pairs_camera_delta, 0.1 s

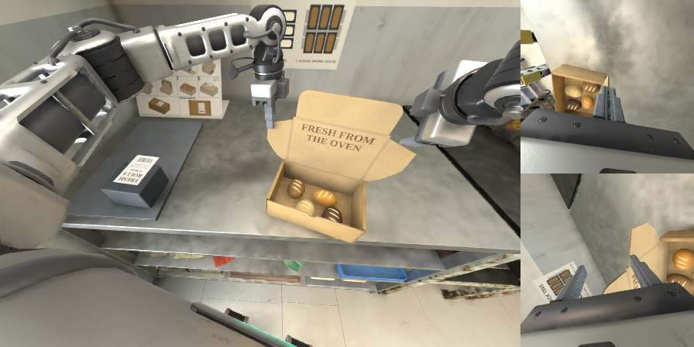R 320 -108 362, 27 -7 96, -25 96 14, 77. L 30 -140 490, 9 69 72, 36 -69 63, 2. Base. Head 19 49. Camera 479, 0 -66 -75

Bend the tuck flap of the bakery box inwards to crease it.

R: position x=-45 y=-16 z=+12 rotation rx=+2.0 ry=+0.8 rz=-0.7 | L: position x=+1 y=+3 z=+2 rotation rx=-0.1 ry=-0.1 rz=+0.1 grip=-2 | base forward=+0 left=+0 turn_left=+0.0 | head pan=-0.1 tilt=-0.1
